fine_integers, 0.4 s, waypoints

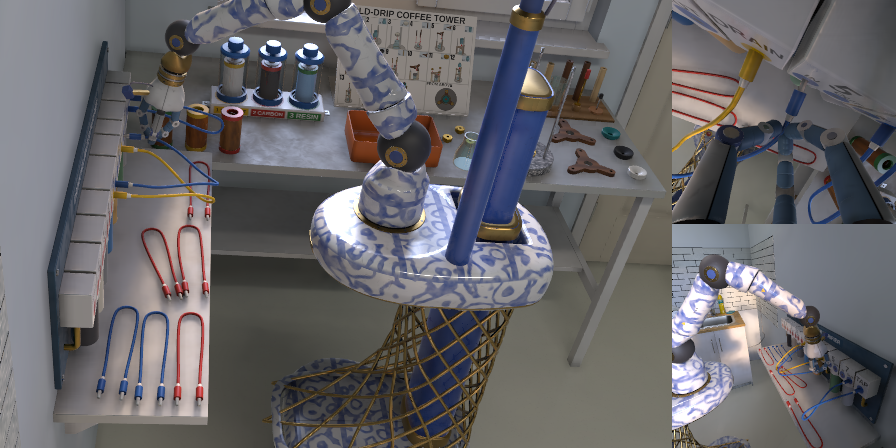R 578 -188 186, 23 1 -97, -5 -100 -2, 2, tips 0 -11 144, 6 6 143, -5 5 143. Base. Camera 508 1519 1253, -17 -79 -59, -98 11 14
57759,-18841,18554,-31076,846,-3559,209,0,-1134,14434,555,597,14305,-550,532,14287,0,0,0

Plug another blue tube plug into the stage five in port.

58105,-18290,18927,-31073,1574,-3348,19,0,62,13835,-646,-402,13508,549,-368,13486,16,-3,0
